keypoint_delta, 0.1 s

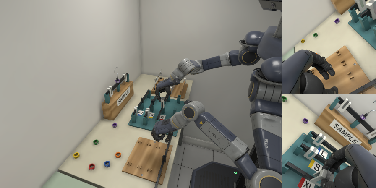R 109 536 811, 1 100 0, -94 1 35, 13, tips 15 32 124, 24 59 125, 7 60 126, -11 43 56, -22 42 51. L 82 591 553, -1 100 1, 94 1 -35, 22, tips 15 -28 125, 24 -66 126, 6 -65 125, -10 -40 66, -21 -39 60. Base. Camera 698, -2 52 85, 100 3 0

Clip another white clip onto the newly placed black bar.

R484507471486500504510499495t502519494i498491497m499489496r500500500l501499501 L494509451506500498497500501t500500500i500500500m500500500r500500499l500500500 B500500500
